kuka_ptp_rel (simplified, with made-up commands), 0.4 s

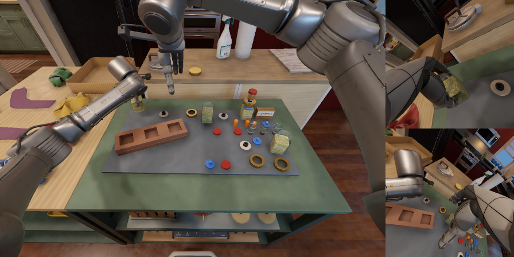R joints 99 31 -61 89 -114 96 -105, 607 72 338, 0 0 -100, 100 0 0, 104, tips 9 -10 133, 25 112 135, 7 113 135, -11 113 131. L joints 54 39 -42 85 30 -85 62, 794 279 127, 0 0 -100, -94 -35 0, 53, tips 13 -16 134, 24 -85 135, 6 -86 135, -11 -86 131. Torso joints 680. Base. Head 0 46. Camera 138 2 599, 69 0 -72, 0 -100 0

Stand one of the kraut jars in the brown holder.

L: PTP_REL {A1 -0.81, A2 0.59, A3 0.37, A4 2.01, A5 -0.10, A6 -0.94, A7 0.48}
L: GRIP(37.8)
